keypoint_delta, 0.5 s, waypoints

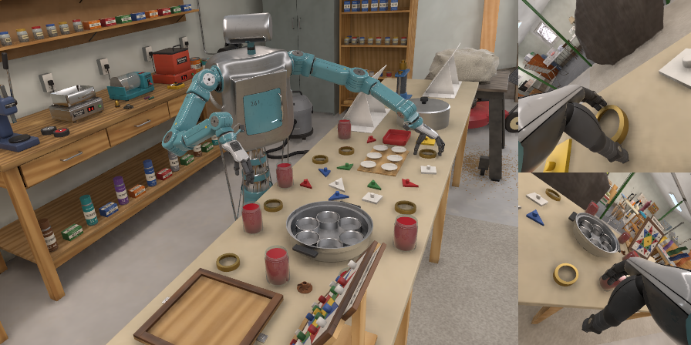R -116 684 1376, 0 100 0, 51 0 -86, 80, tips 15 -1 125, 24 95 126, 6 94 125. L 701 803 1725, 0 100 -1, -97 0 24, 88, tips 15 5 125, 24 -98 125, 7 -99 125. Base. Camera 818, -4 44 90, 100 8 0

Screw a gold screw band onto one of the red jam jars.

R500500501498501504503501496t500500500i500499500m500501500 L500500499518500498482500506t500490499i500511500m500509500 B500500500
